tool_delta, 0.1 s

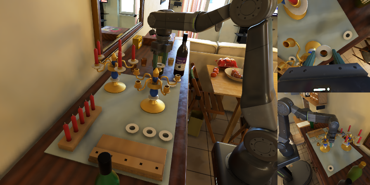R 125 366 843, -1 100 -2, 77 2 63, 57. Base. Camera 563, 2 54 84, 100 -4 0

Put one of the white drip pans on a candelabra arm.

R500500505500500500497
